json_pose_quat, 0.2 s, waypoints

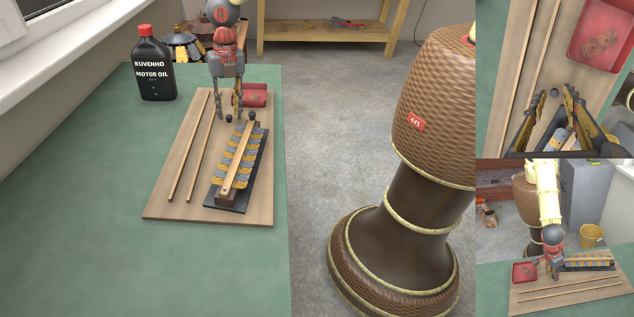R 665 -229 50, 0 0 -100, -100 -1 0, 38. Camera 824 507 504, -18 -74 -65, -97 26 -2
{"arm": {"position": [0.665, -0.229, 0.050], "rotation": [0.001, 0.711, -0.703, -0.001], "gripper": 0.038}}

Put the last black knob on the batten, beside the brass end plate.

{"arm": {"position": [0.666, -0.228, 0.038]}}
